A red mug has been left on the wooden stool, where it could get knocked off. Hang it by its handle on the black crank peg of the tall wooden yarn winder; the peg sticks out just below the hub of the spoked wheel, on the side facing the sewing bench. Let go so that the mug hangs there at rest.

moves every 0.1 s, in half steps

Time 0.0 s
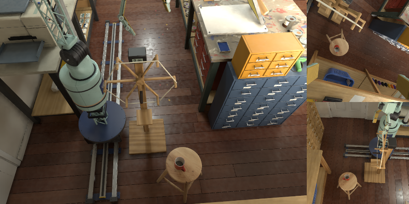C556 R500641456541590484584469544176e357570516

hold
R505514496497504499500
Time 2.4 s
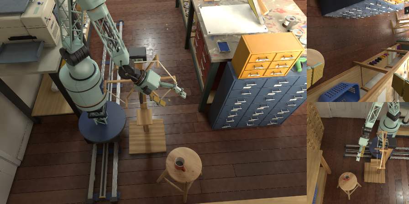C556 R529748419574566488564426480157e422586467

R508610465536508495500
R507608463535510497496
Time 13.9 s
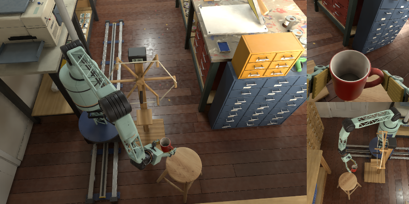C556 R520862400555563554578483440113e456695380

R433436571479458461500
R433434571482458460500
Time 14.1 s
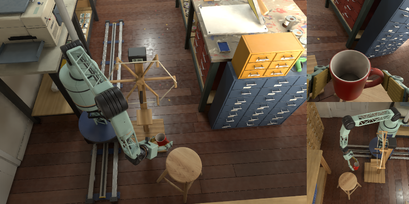C556 R513856407556561556582466454113e452689380

R433434572486458458500
R433436572488458457500
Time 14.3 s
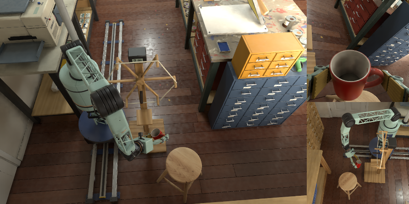C556 R506849414557557559581451468113e448684379

R433438572491458454500
R433436572495458453500
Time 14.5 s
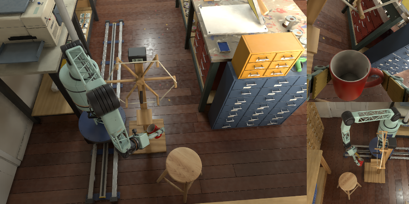C556 R499842422557551564576437483113e445682378

R433436571499460453500
R433438572501460452500
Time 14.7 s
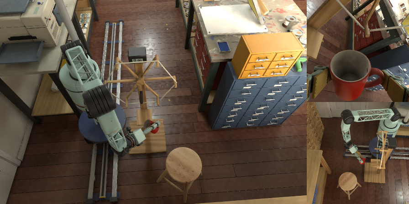C556 R492836429556543570566425494113e441681376

R432438573503466452500
R433440572504474454500
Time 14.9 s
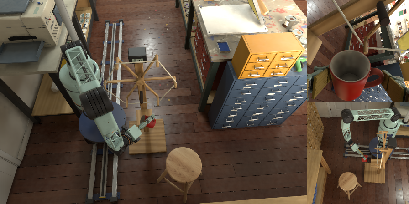C556 R485829437554535577552415502113e438682374

R440444566505486462500
R449452556505492474500
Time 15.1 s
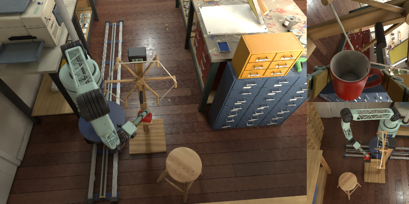C556 R480825442555528579542409504113e434683372

R459462544506494487500
R473474532
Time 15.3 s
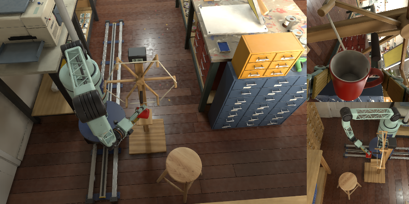C556 R475819448556523579534406503113e432682371

R485486516
hold
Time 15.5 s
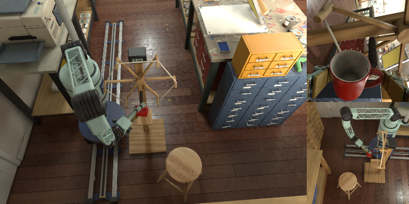C556 R473818450555522580534406503113e431681371

hold
hold
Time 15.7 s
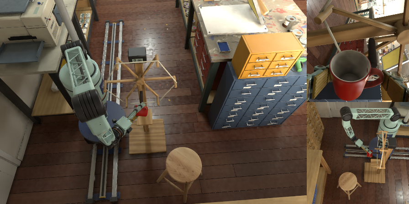C556 R473818450554522581534406502113e431682371

R501498513
R499498526499500498500
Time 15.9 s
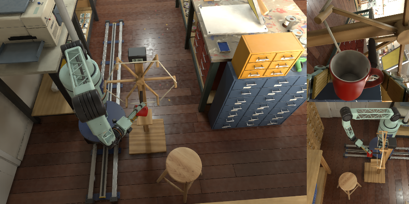C556 R473818450554522581534406502113e432682371

R498498535
R497498537
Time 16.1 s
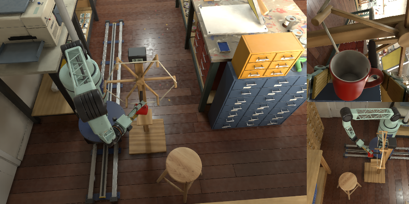C556 R473818454555522581533406503113e433682372

R498498539
R499500541
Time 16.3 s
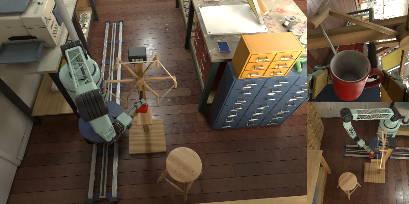C556 R473818459555522581533406503113e435683372

R496500540
R497500537
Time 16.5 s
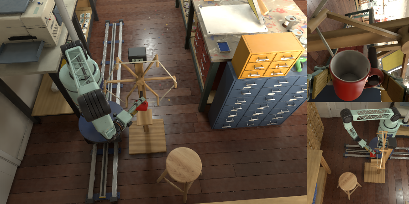C556 R472818463555522581533406503113e437684373

R499500530
R500502523
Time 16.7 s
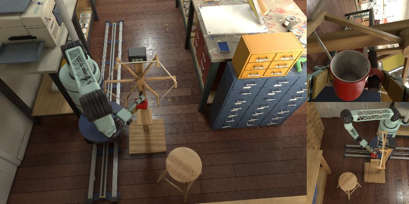C556 R472818467555522581533406503113e438685374

R501502513
hold
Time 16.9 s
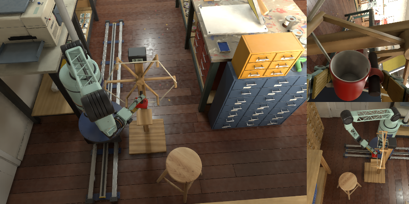C556 R472818468555522581533406503113e440685374

hold
R500502500500500500529
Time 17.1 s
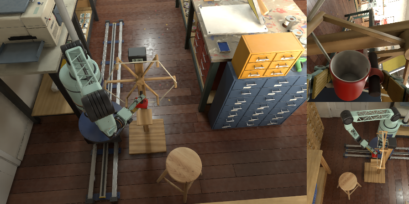C556 R472818468554521581533406503113e440685374

hold
hold
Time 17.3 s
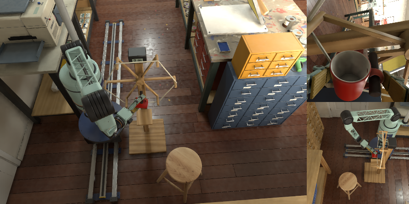C556 R472818468555521581533406503124e440686374

hold
hold
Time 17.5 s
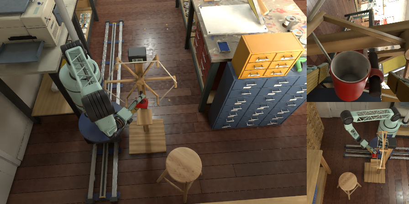C556 R472818468555521581533406502142e440686374

hold
R499500496
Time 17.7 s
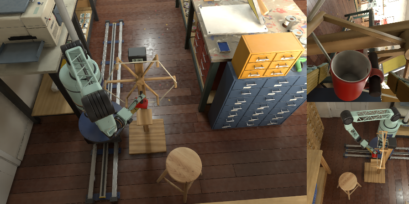C556 R472818468555521581533406502142e440686374

R497498480
R493494460
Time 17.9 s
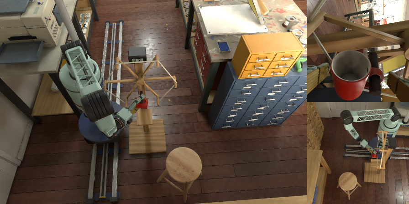C556 R472818467555521581533406503142e439685373

R491492437
R487492421
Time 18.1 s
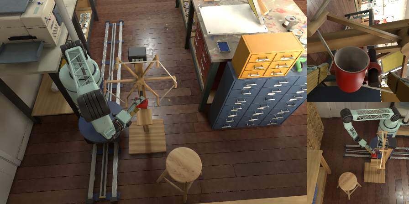C556 R471818463555521581533406502142e435683372

R487490409
R486490407
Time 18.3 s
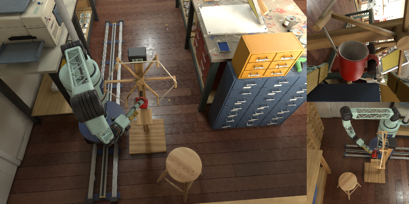C556 R470817454554521581533406503142e429681370

R486490413
R489494427
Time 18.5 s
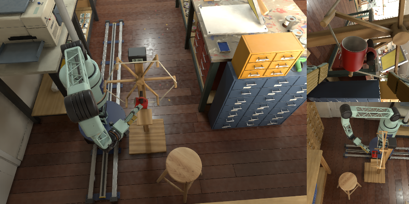C556 R468816444554522581534406503142e424679369

R494494445
R496496461
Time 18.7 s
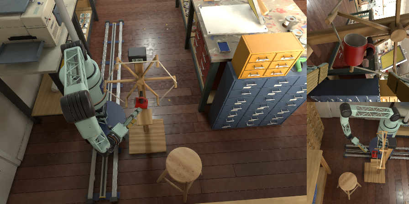C556 R467815437554522581534406503142e421678368

R497498480
hold
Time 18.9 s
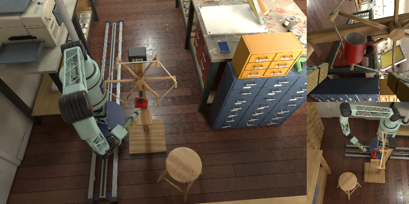C556 R467814433554522581533406503142e420678368

hold
hold
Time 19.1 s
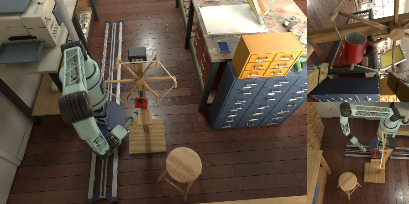C556 R467815433554521581533406503142e420678368

hold
hold
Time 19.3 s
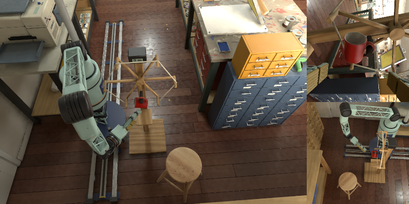C556 R467815433555521581533406503142e419678367

hold
hold
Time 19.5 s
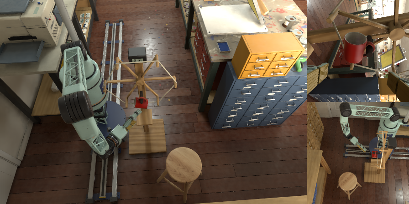C556 R467815433555521581533406503142e419678367

hold
hold
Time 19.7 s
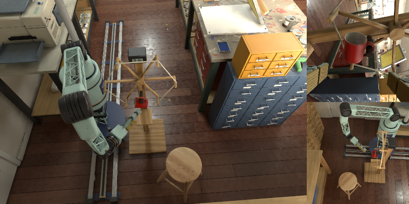C556 R467815433555521581533406502142e419678367

hold
hold
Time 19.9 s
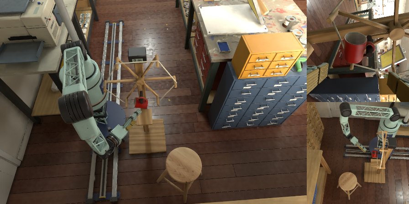C556 R467815433555521581533406502142e419678367

done
